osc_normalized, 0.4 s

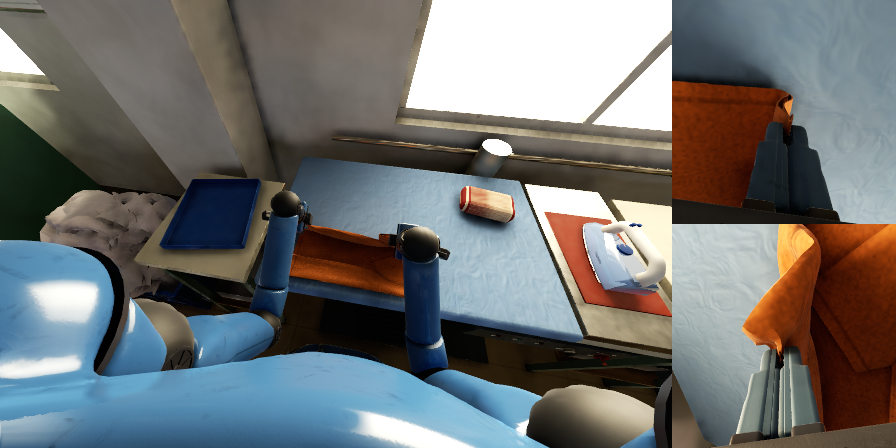R 487 -119 949, 54 1 -84, -84 0 -54, 4. L 535 208 889, 37 0 -93, 93 0 37, 5. Base. Head 10 55. Camera 101 13 1552, 56 10 -82, 18 -98 0

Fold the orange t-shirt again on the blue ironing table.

[-0.199, -0.002, -0.174, -0.001, -0.062, -0.002, 0.88, -0.081, -0.003, -0.067, -0.007, -0.124, -0.001, 0.86, 0.000, 0.000, 0.000, 0.000, 0.000]
